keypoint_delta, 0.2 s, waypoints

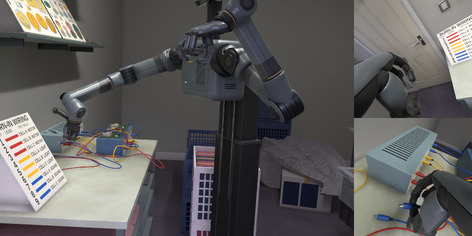R -527 424 1747, -33 94 -7, -3 7 100, 0, tips 16 34 108, 25 54 109, 6 45 64, -14 43 57. L 45 10 1079, -19 98 -7, 92 20 35, 10, tips 18 -28 107, 26 -65 109, 6 -44 75, -13 -40 67. Base. Camera 1307, 1 16 99, 100 -4 0

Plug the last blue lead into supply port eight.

R513442501492497503494497503t502509495i499491494r500500500 L500500500505501501497499498t500500499i500499500m500500500r500499500 B500500500
